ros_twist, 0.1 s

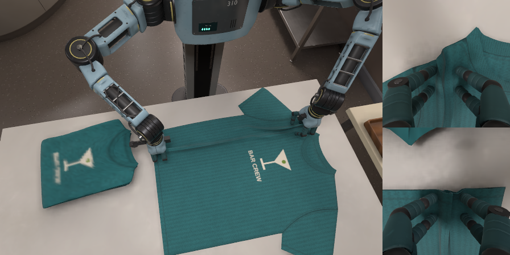R 475 -295 16, 1 0 -100, -100 0 -1, 33, tips 19 -21 131, 19 28 131, -19 31 131, -19 -23 131. L 475 295 16, 0 0 -100, 100 0 0, 27, tips 19 21 131, 19 -22 131, -19 -27 131, -19 23 131. Base. Camera 769 -214 852, -41 7 -91, 17 98 -1

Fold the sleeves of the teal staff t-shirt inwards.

right_twist: {linear: {x: 0.000, y: 0.000, z: 0.000}, angular: {x: 0.00, y: 0.00, z: 0.00}}
right_gripper: {position: 0.029}
right_thumb: {thumb_x: 0.000, thumb_y: 0.014, thumb_z: 0.000}
right_index: {index_x: 0.000, index_y: 0.000, index_z: 0.000}
right_middle: {middle_x: 0.000, middle_y: 0.000, middle_z: 0.000}
right_ring: {ring_x: 0.000, ring_y: 0.013, ring_z: 0.000}
left_twist: {linear: {x: 0.000, y: 0.000, z: 0.000}, angular: {x: 0.00, y: 0.00, z: 0.00}}
left_gripper: {position: 0.018}
left_thumb: {thumb_x: 0.000, thumb_y: -0.013, thumb_z: 0.000}
left_index: {index_x: 0.000, index_y: 0.012, index_z: 0.000}
left_middle: {middle_x: 0.000, middle_y: 0.000, middle_z: 0.000}
left_ring: {ring_x: 0.000, ring_y: -0.013, ring_z: 0.000}
cmd_vel: {linear: {x: 0.000, y: 0.000}, angular: {z: 0.00}}
